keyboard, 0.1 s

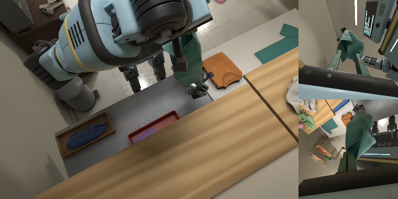R 80 353 324, 39 78 50, -86 50 -11, 2. L 136 662 355, -29 -95 -15, -73 12 68, 40. Base. Camera 1045, -5 93 37, 100 6 0

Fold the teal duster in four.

L> r1 x5
